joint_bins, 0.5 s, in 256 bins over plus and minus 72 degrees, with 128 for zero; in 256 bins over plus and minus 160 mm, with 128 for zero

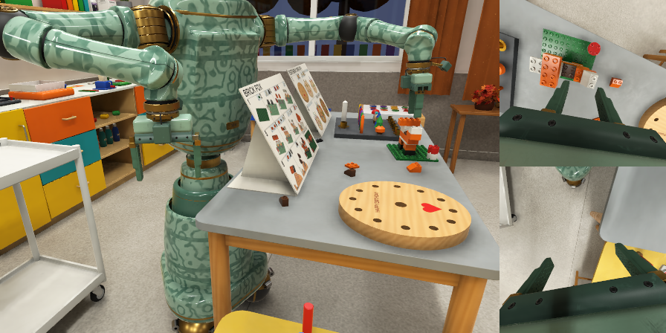R joints 111 91 -118 132 -129 92 -123, 334 -388 851, -1 0 -100, 68 74 0, 110. L joints 105 45 -105 71 -115 93 30, 610 357 895, 5 5 -100, 53 -85 -1, 47. Torso joints 263. Base. Camera 896 -775 1110, -61 71 -35, 76 65 -1

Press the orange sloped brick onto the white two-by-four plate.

128 128 128 128 128 128 128 255 120 103 130 117 118 120 154 110 128 128 128 128
